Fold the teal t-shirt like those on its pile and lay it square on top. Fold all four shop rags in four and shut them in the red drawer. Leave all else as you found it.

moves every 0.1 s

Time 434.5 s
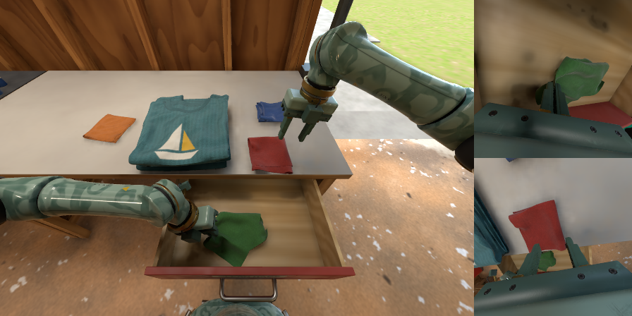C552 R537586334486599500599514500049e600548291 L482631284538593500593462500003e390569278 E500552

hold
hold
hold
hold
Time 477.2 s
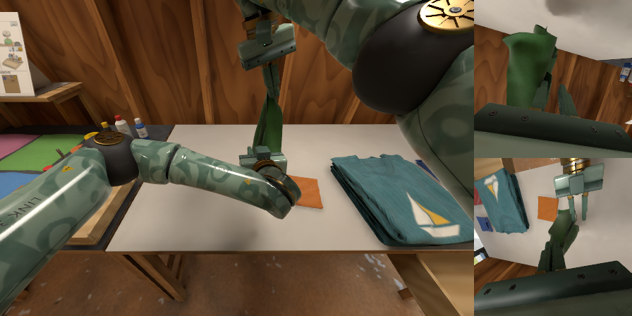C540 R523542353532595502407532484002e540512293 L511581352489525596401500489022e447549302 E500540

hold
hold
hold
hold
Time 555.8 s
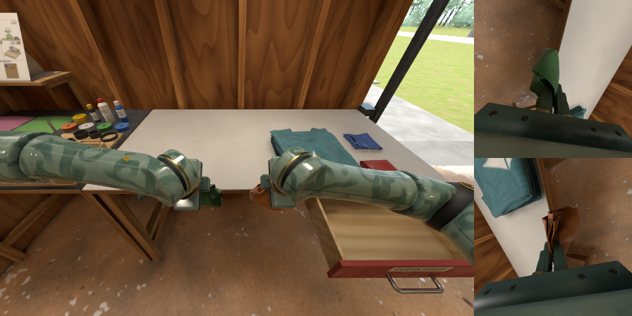C540 R524599328500582558501558418005e595568290 L471599328500582557500443582005e400541292 E500540

B502444500
B502440500
B502437500
B502435500
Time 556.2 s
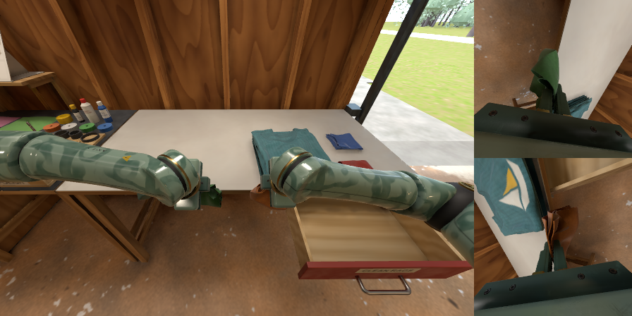C540 R524599328500582558501558418005e598568290 L471599328500582557500443582005e404541292 E500540

B503433500
B503431500
B503430500
B502430501
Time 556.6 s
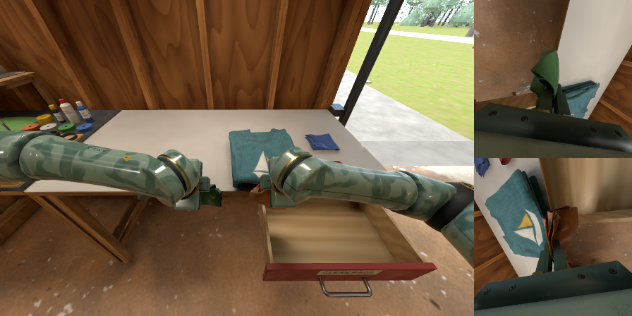C540 R524599328500582558501558418005e595568290 L471599328500582557500443582005e400540292 E500540

B502430501
B502432500
B503433500
B503435500
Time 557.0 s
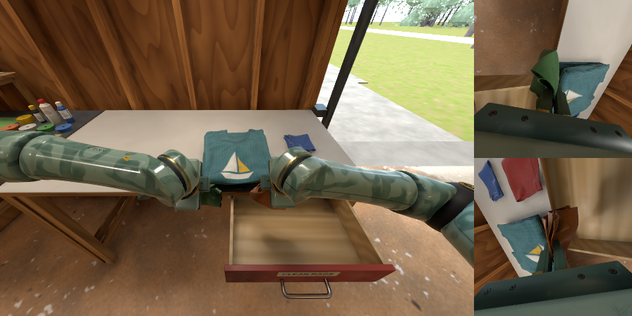C540 R524599328500582558501558418005e598568290 L471599328500582557500443582005e404540292 E500540

B502439500
B502443500
B502446500
B502451500
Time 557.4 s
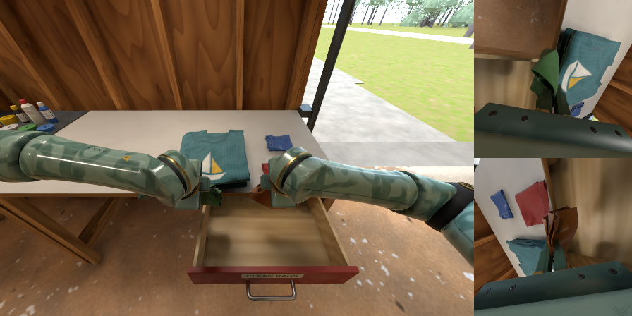C540 R524599328500582558501558418005e598568290 L471599328500582557500443582005e403540293 E500540

B501457500
B501462500
B501468500
B501474500
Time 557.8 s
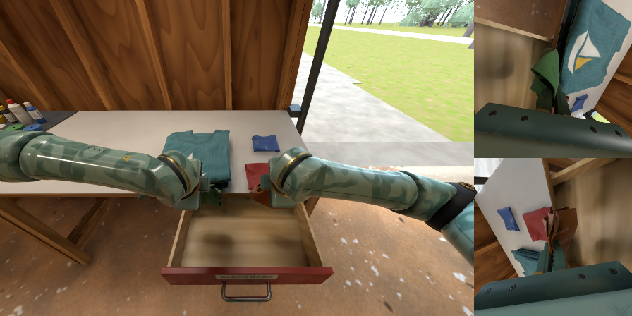C540 R524599328500582558500558418005e595568290 L471599328500582557500443582005e400541292 E500540

B501481500
B501487500
hold
hold
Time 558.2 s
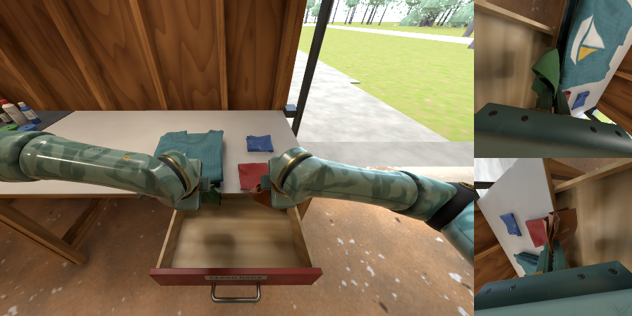C540 R524599328499582558500558418005e595568290 L471599328500582557500443582005e400540292 E500540

hold
hold
hold
hold
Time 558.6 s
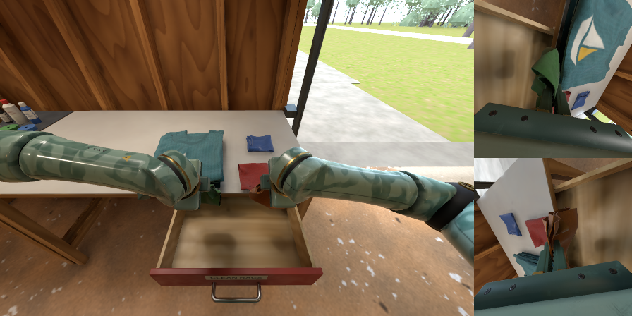C540 R524599328500582558501558418005e595568290 L471599328500582557500443582005e400540292 E500540

E500503
E500519
E500539
E500550
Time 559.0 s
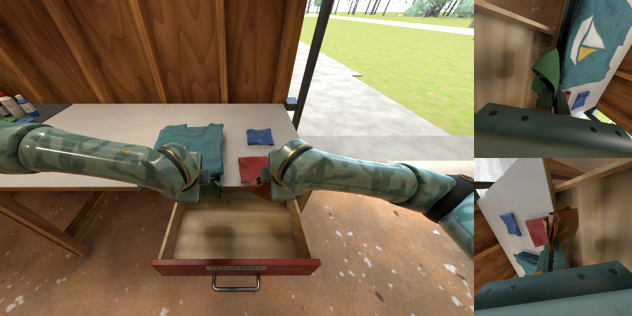C542 R524598328500582558501558418005e595567290 L471598328500582557500443582005e400540292 E500542

E500540
hold
hold
hold
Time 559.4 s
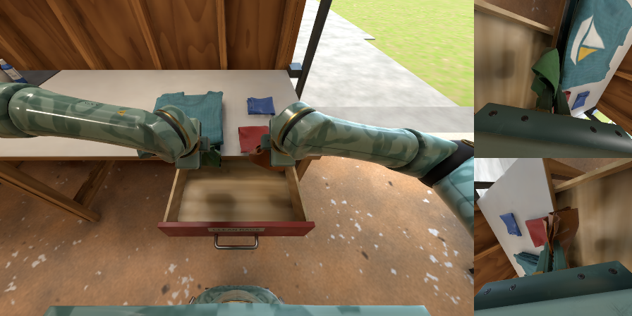C551 R524595329500582558501558418005e595564292 L471595329500582557500443582005e400536294 E500551

hold
hold
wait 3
R500515504502500500500 L500515504502500500500
R500531509504500500500 L501530509504500500500
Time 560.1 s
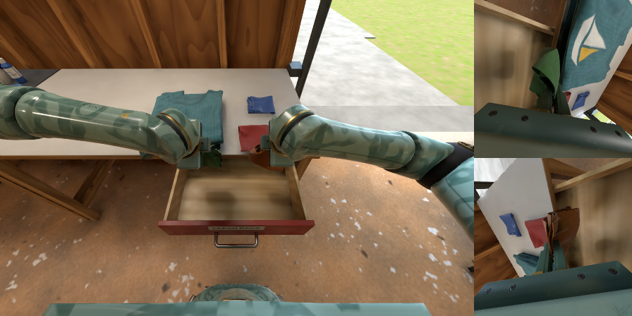C551 R524599331500581559500559419005e595565291 L471599331500581559500441581005e400538294 E500552

R500540512505500500500 L501539511505500500500
R500538512504500500500 L501537510505500500500
R500533509503500500500 L500533508
R499528507502500500500 L500528506
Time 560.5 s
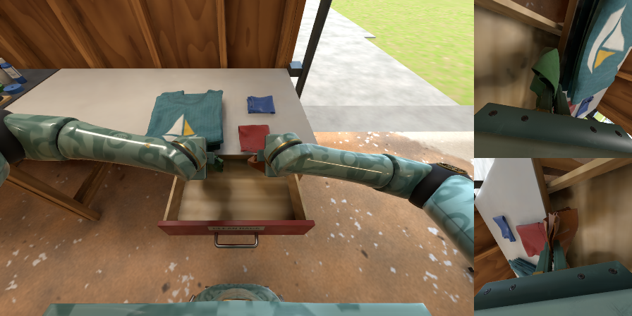C551 R524612335500578563500563422005e595575287 L471612335499578563500437578005e402549295 E500552

R500525506 L501525505501500499500
R500525505501500500500 L501524505
R500525505 L500525505501500500500
R500524504 L499523504
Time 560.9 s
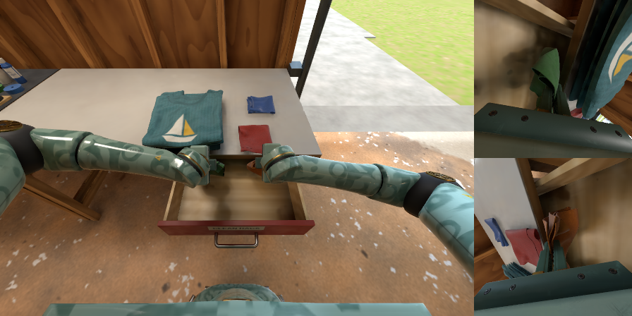C551 R524624338500577564500564423005e594580284 L471624337499577564500436577005e404556294 E500552

R500519498 L500519498
R500514490498500500500 L500513490498501500500e501505499
R500510486497500500500 L500510486496500500500e500502500
R500510485495500500500 L500510485496500500500e500503499
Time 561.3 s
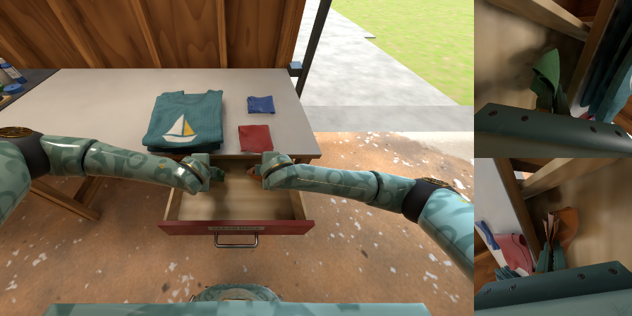C551 R524630334500579561500561421005e594582283 L471630334500579561500439579005e404559294 E500552

R500512483494500500500 L500512483494500500500e500504499
R500512481493500500500 L500512481493500500500
R500512479492500500500 L500512479492500500500
R500512479491500500500 L500512479491500500500
